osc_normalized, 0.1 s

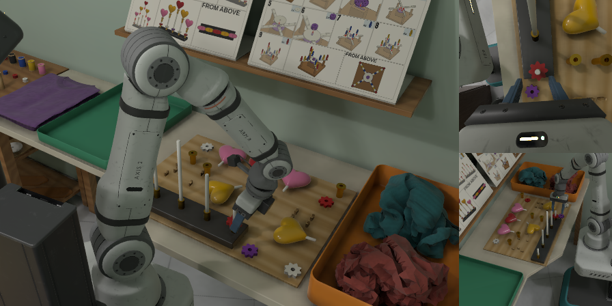R 330 -158 867, 3 32 -95, 99 -13 -2, 55. Base. Camera -497 -480 1685, 75 33 -57, 41 -91 2

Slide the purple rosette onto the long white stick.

[-0.015, -0.030, -0.015, 0.112, -0.014, -0.001, 0.00, 0.000, 0.000, 0.000]
